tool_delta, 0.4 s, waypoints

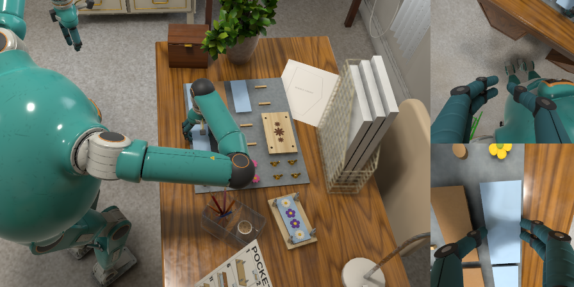R 12 1238 837, 0 100 0, -99 0 -11, 53, tips 0 -33 145, 12 36 147, -12 37 147. L -372 951 960, -1 100 0, 51 0 -86, 14, tips 0 16 146, 12 -14 147, -12 -14 147. Base. Camera 1271, 4 84 54, 100 -5 0

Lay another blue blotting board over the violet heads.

R537471452500501500485t500513497i500488498m500488498 L500500500500500499501t500501500i500499500m500499500 B500500500
